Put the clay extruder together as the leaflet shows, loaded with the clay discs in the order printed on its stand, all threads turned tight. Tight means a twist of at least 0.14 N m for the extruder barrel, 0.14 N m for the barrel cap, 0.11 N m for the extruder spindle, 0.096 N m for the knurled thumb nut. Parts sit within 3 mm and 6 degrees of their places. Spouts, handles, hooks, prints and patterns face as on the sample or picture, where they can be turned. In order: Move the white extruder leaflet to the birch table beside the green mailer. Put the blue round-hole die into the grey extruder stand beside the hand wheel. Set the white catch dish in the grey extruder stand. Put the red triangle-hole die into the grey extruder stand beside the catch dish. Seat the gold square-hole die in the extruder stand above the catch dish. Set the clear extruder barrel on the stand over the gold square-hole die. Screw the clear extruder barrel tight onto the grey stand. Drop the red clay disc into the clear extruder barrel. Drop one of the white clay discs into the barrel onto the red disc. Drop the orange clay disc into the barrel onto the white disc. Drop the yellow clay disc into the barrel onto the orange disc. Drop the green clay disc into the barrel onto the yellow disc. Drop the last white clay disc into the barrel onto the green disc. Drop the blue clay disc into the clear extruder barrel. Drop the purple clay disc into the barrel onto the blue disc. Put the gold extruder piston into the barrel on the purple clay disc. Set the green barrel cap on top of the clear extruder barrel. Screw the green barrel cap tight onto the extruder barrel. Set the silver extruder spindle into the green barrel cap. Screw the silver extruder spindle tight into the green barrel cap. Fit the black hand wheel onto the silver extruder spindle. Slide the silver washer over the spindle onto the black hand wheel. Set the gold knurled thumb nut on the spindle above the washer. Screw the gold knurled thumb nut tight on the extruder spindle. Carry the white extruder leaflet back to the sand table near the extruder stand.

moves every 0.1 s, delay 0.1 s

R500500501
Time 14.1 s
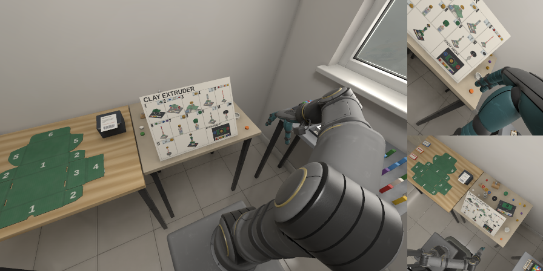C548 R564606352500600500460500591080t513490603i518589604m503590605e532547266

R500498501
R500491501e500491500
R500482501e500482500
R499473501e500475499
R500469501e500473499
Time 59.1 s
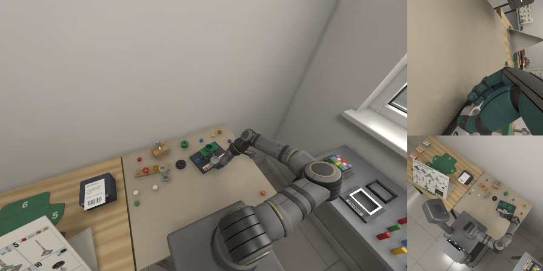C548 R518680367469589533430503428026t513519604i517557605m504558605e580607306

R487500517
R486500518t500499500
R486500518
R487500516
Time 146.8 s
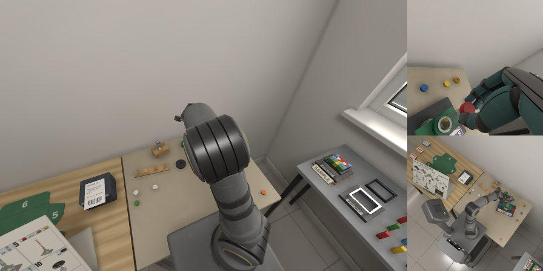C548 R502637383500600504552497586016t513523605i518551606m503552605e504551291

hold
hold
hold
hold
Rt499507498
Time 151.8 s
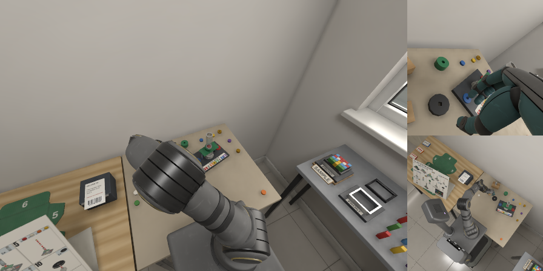C548 R461650356500600505566496575031t513517604i518561605m503561605e485559283

R449527468499492501500
R450527468499492501500
R450528468500493501500
R451529469500494500500
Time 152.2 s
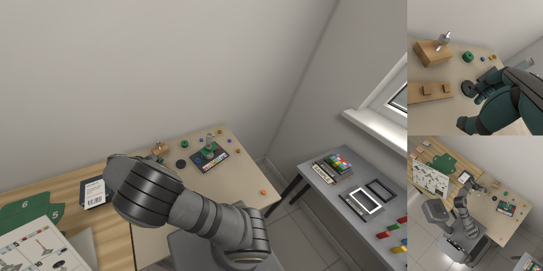C548 R443659345500600504559497581031t513517604i518561605m503561605e477566279

R453529471500494500500
R460527475
R470523481500497501500
R482516489
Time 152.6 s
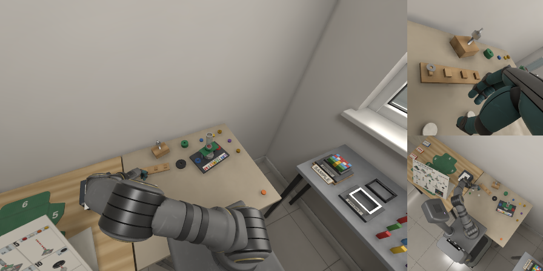C548 R427669335500600504553496584031t513517604i518561605m503561605e468576276

R492509495
hold
hold
hold
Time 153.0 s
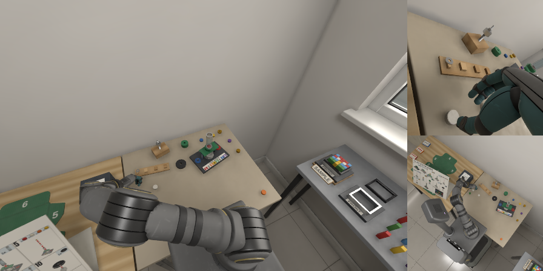C548 R422673332499600505553496585031t513517604i518561605m503561605e466580276

hold
hold
R501499501
hold
R501499501
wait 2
R500504500
R500510500
R500518499499500500500
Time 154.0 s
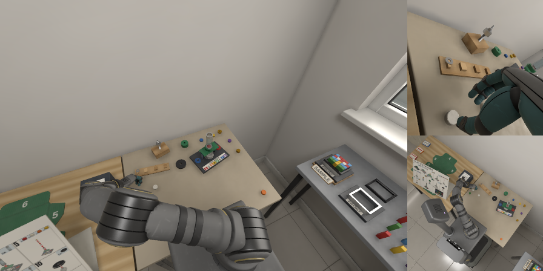C548 R422674332499600505553496585031t513517604i518561605m503561605e466580276

R500523500
R500522500
R500518500
R501511500
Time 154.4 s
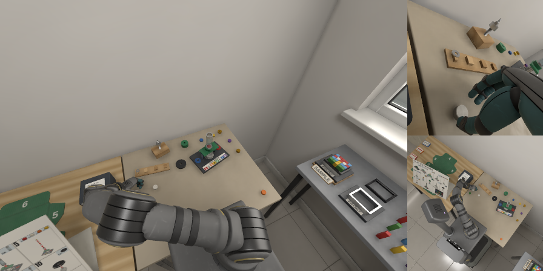C548 R422680332500600504553497585031t513517604i518561605m503561605e464585276

hold
hold
hold
Rt500502500i500497500m500497500
Rt500504500i500495500m500495500
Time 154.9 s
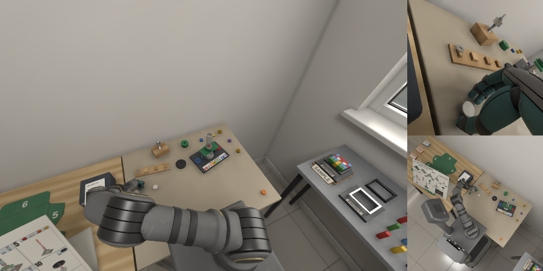C548 R422683332499600504553497585031t513517604i518561605m503561605e463586276

R500499500t500504500m500495500
Rt500504500i500495500m500495500
R500500500500499500500t500504500i500495500m500495500
Rt500504500i500495500m500495500
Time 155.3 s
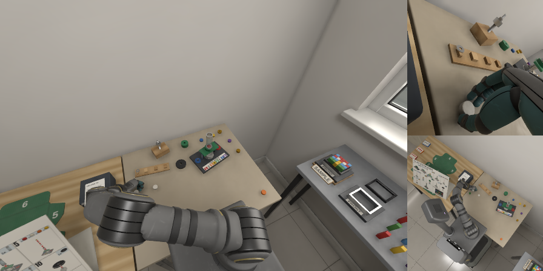C548 R422683332499600504553497585022t513521604i518556605m503555605e463586276

Rt500501500m500495500
Ri499499500m500499500
Rt500505499i499497499m500499499
R501498501t501508498i499496499
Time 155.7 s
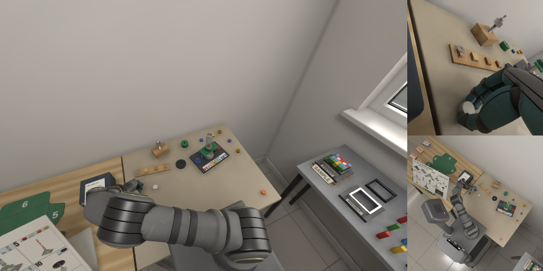C548 R422683332499600504552497585018t513522605i518553606m503552606e463586276

R501491501m500498499
R501480501
R505465504i500495499
R511453507t500506499
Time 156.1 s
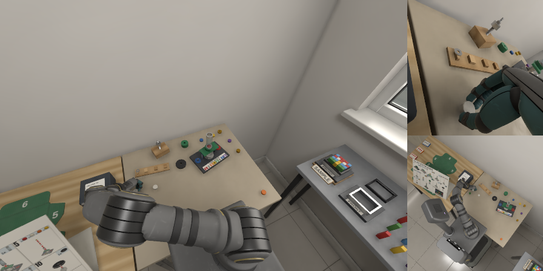C548 R422679332499600504552497586016t513524604i517553606m503552605e464585276

R521447513
R530447519
R538452523
R543458527
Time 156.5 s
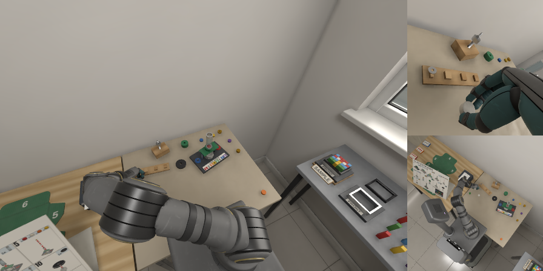C548 R429662336499600504552497586016t512523604i518553606m503552605e471572276

R547464529
R550468531
R552472532
R553475533
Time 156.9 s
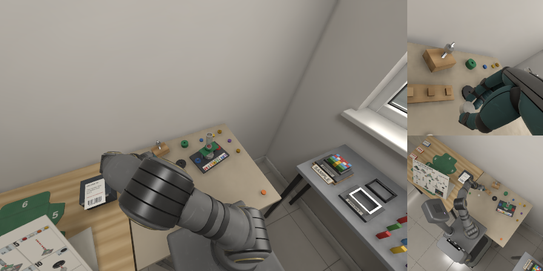C548 R445650346499600504552497586016t512523604i518553606m503552605e482561278

R554478534
R555480534
R555483534
R555485534
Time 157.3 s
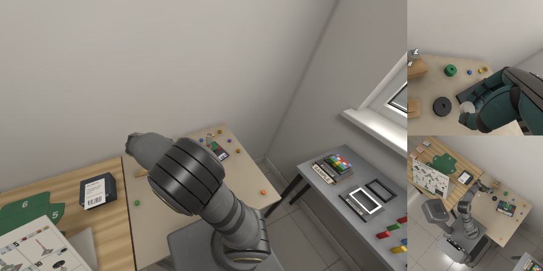C548 R463642357499600504552497586016t512523604i518553606m503552605e493554281

R556487534
R556488535
R556491535
R556493535
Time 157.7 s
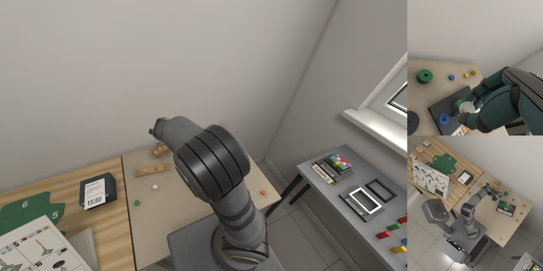C548 R482638369499600503552497586016t512523604i518553606m503552605e502551284

R555495534
R552497532
R543501526
R531504519
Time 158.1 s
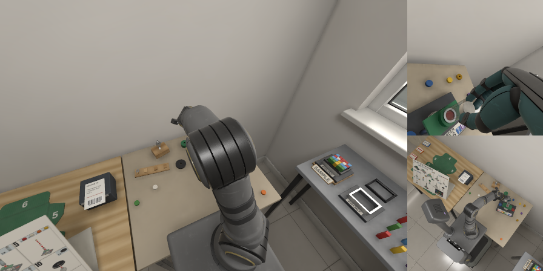C548 R500637380499600503552498585016t512523604i518553606m503552605e505550288

R517504511
hold
hold
hold
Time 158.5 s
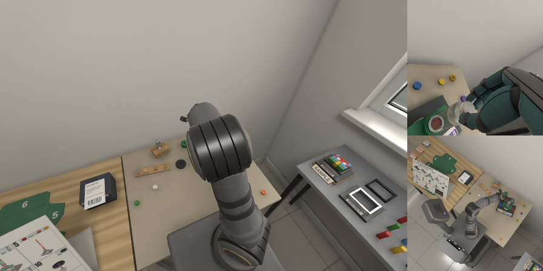C548 R506638384499600504552497585016t512523604i518553606m503552605e505551292

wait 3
R500500500
hold
hold
R500502501
R501503501
R501505501
R501505501
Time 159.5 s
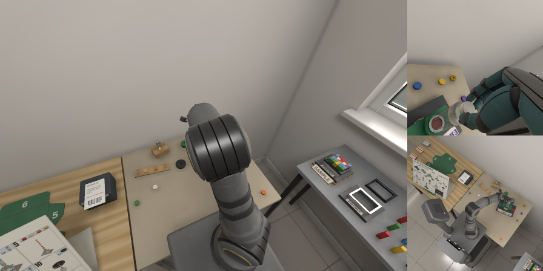C548 R506638384499600504552497585016t512523604i518553606m503552605e504551292

R500505501500504500500
R500504501500508500500
R500503500500514500500
R501503500500519500500
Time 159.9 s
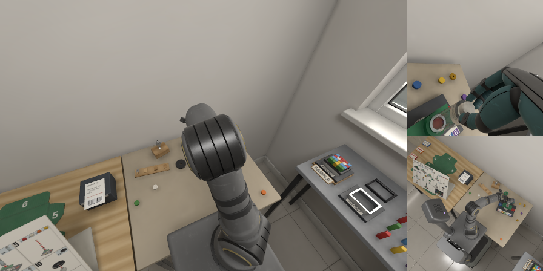C548 R506640384499600504555497583016t512523604i518553606m503552605e502552293

R500502500500522500500
R500502501500522500500
R500502501500517500500
R501502500500510500500
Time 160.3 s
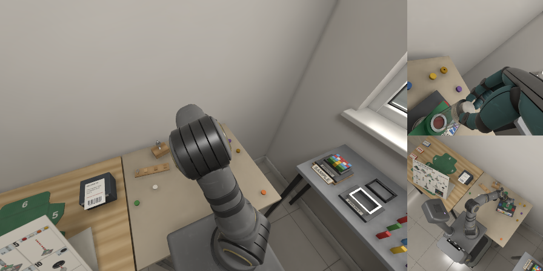C548 R506641384500600504573497568016t512523604i518553606m503552605e497555295

hold
hold
hold
Rt501505499i500496499m500499500
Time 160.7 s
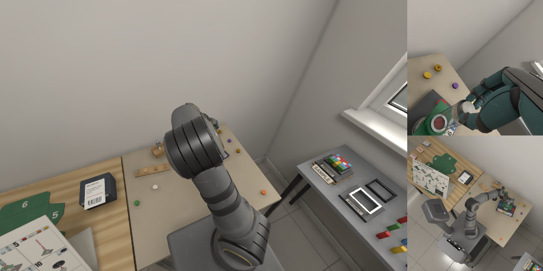C548 R506641384501600504579497561016t512523604i518552606m503552605e495556296

Rt500502500i500499500
Rt500499500i500501500m500501500
R500501500500499500500t500499500i500501500m500502500
Rt500498500i500502500m500503500
Rt500497500i500503500m500503500
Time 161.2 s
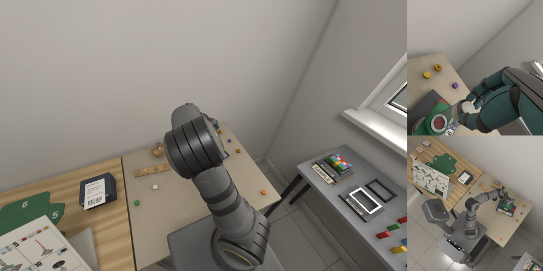C548 R506641384501600504579497561018t512523604i518554606m503552605e495556296

Rt500493500i500507500m500508501
Rt500492500m500509501
Rt500495500i500504499m500510501
R501500501t501500500m500504500
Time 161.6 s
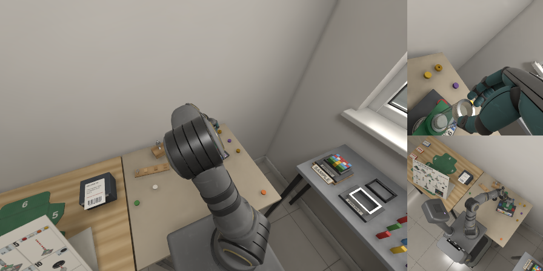C548 R506641384501600504578497562029t512517605i518560606m503559605e495556296

Rt500502500m500499500
Rm500498500
R501500501
Rt500501500
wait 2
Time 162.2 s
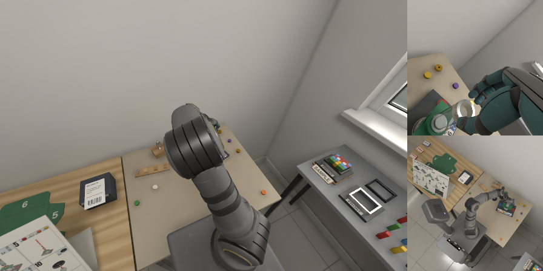C548 R506641384501600504578497562031t512517605i518561605m503561605e495556296

R506496496500501500500
R512493491500502500500
R523496481500507500500
R533501474500513500500
R538507469500518500500
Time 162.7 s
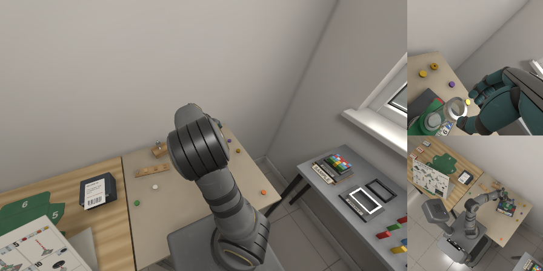C548 R510640381501600504580497560031t512518605i518561605m503561605e498554294

R540511468500521500500
R539514468499523500500
R539516468499524499500
R539517468499524499500
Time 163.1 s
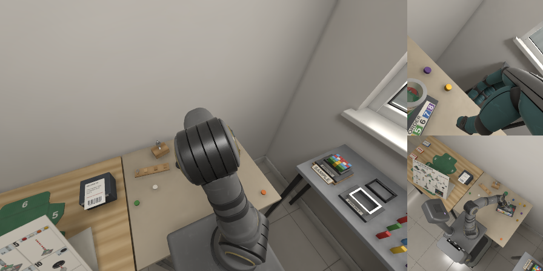C548 R522643370501600504592497540031t512518605i518561605m503561605e501552291

R539518468500524500500
R538518468500524500500
R538519469500524500500
R538520469500524500500
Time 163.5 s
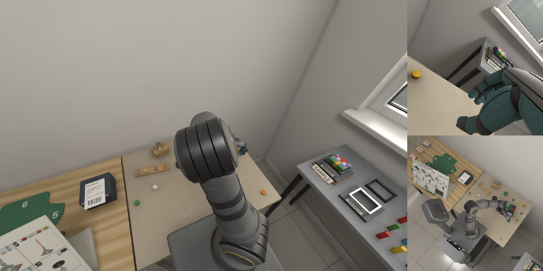C548 R536649359502600503599497513031t512518605i518561605m503561605e500553292

R538521469500524500500
R537522470499524500500
R537522470499523500500
R536523471500523500500
